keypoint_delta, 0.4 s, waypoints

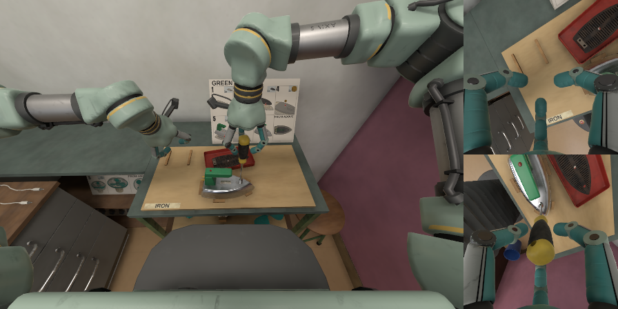R 34 315 314, 0 100 0, 81 0 58, 42, tips 0 -29 146, 25 15 146, -25 14 146. L -198 365 381, 2 88 48, 100 -3 1, 40, tips 0 28 132, 24 -14 133, -24 -14 133. Base. Camera 561, 0 75 67, 100 0 0

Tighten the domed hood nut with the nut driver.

R499500501554500489450500509t500511500i490494500m509495500 L500500500496500500505500500t500500501i500500500m500500500 B500500500
